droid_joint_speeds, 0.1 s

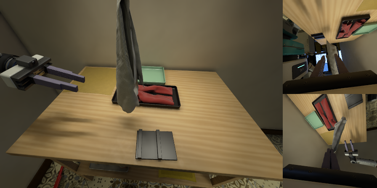R joints 138 23 -82 90 112 -76 19, 435 46 452, 51 48 -72, -80 56 -19, 2. L joints 86 81 -86 93 -18 77 95, 425 254 215, 3 -96 -29, 100 3 0, 40. Torso joints 315. Base. Head 6 43. Camera 152 8 440, 73 7 -68, 10 -100 0

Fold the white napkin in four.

[0.25, -0.20, -0.21, -0.05, -0.13, -0.12, 0.63, 1.00, -0.07, 0.12, -0.02, 0.33, 0.13, -0.42, -0.01, 0.71, -0.002, 0.000, 0.000, 0.00, 0.00, 0.00]
